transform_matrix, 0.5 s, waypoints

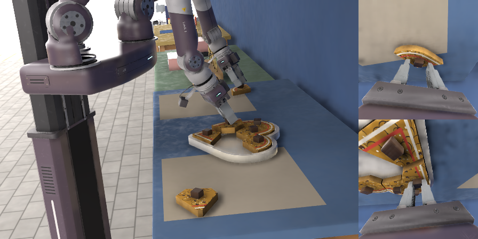R 382 103 59, 38 33 -86, -65 76 0, 21. L 293 609 42, 50 -5 -87, 11 99 0, 44. Base. Camera 744 -1195 498, -36 88 -31, 93 35 -9
right matrix: -0.653 -0.654 0.382 0.382 -0.564 0.756 0.331 0.103 -0.505 0.001 -0.863 0.059; gripper: 0.021
left matrix: -0.861 0.106 0.497 0.293 0.091 0.994 -0.054 0.609 -0.500 -0.001 -0.866 0.042; gripper: 0.044
base: 0.000 0.000 0.000

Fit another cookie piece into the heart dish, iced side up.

right matrix: -0.653 -0.654 0.382 0.382 -0.564 0.757 0.331 0.105 -0.505 0.001 -0.863 0.048; gripper: 0.019
left matrix: -0.861 0.107 0.497 0.296 0.092 0.994 -0.054 0.609 -0.500 0.000 -0.866 0.037; gripper: 0.013
